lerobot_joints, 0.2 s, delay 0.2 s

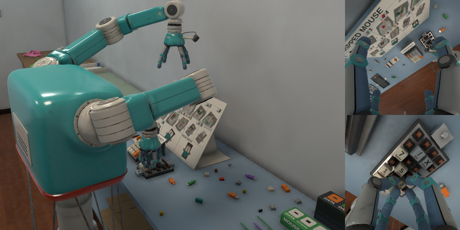R joints 99 15 -105 102 -90 57 21, 323 17 44, 1 -1 -100, -10 -100 1, 20, tips 0 -17 123, 17 0 124, 0 16 124, -14 0 123. L joints 111 39 -72 65 -71 107 -37, 514 128 405, 0 0 -100, 0 -100 0, 126, tips 0 73 123, 73 0 123, 0 -73 123, -73 0 123. Torso joints 435. Base. Camera -262 -961 702, 54 76 -37, 82 -57 1
{"right_j1.pos": 99.4, "right_j2.pos": 14.7, "right_j3.pos": -104.8, "right_j4.pos": 101.8, "right_j5.pos": -90.1, "right_j6.pos": 57.4, "right_j7.pos": 20.9, "right_grip.pos": 16, "right_thumb_x.pos": 0.0, "right_thumb_y.pos": -16.7, "right_thumb_z.pos": 123.2, "right_index_x.pos": 16.6, "right_index_y.pos": 0.0, "right_index_z.pos": 123.7, "right_middle_x.pos": 0.0, "right_middle_y.pos": 16.3, "right_middle_z.pos": 124.0, "right_ring_x.pos": -14.0, "right_ring_y.pos": 0.0, "right_ring_z.pos": 123.3, "left_j1.pos": 111.0, "left_j2.pos": 39.4, "left_j3.pos": -72.5, "left_j4.pos": 65.0, "left_j5.pos": -70.8, "left_j6.pos": 106.5, "left_j7.pos": -37.2, "left_grip.pos": 100, "left_thumb_x.pos": 0.0, "left_thumb_y.pos": 72.7, "left_thumb_z.pos": 123.1, "left_index_x.pos": 72.8, "left_index_y.pos": 0.0, "left_index_z.pos": 123.1, "left_middle_x.pos": 0.0, "left_middle_y.pos": -72.8, "left_middle_z.pos": 123.1, "left_ring_x.pos": -72.8, "left_ring_y.pos": 0.0, "left_ring_z.pos": 123.1, "t1.pos": 434.7, "forward.pos": 0.0, "left.pos": 0.0, "turn_left.pos": 0.0}

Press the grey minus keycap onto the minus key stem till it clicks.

{"right_j1.pos": 100.6, "right_j2.pos": 27.4, "right_j3.pos": -105.0, "right_j4.pos": 108.5, "right_j5.pos": -88.4, "right_j6.pos": 58.0, "right_j7.pos": 18.7, "right_grip.pos": 24, "right_thumb_x.pos": 0.0, "right_thumb_y.pos": -21.7, "right_thumb_z.pos": 123.2, "right_index_x.pos": 21.8, "right_index_y.pos": 0.0, "right_index_z.pos": 123.2, "right_middle_x.pos": 0.0, "right_middle_y.pos": 21.8, "right_middle_z.pos": 123.5, "right_ring_x.pos": -22.1, "right_ring_y.pos": 0.0, "right_ring_z.pos": 123.6, "left_j1.pos": 111.0, "left_j2.pos": 39.3, "left_j3.pos": -72.5, "left_j4.pos": 64.9, "left_j5.pos": -70.8, "left_j6.pos": 106.6, "left_j7.pos": -37.3, "left_grip.pos": 100, "left_thumb_x.pos": 0.0, "left_thumb_y.pos": 72.7, "left_thumb_z.pos": 123.1, "left_index_x.pos": 72.8, "left_index_y.pos": 0.0, "left_index_z.pos": 123.1, "left_middle_x.pos": 0.0, "left_middle_y.pos": -72.8, "left_middle_z.pos": 123.1, "left_ring_x.pos": -72.8, "left_ring_y.pos": 0.0, "left_ring_z.pos": 123.1, "t1.pos": 435.1, "forward.pos": 0.2, "left.pos": 0.0, "turn_left.pos": 0.0}
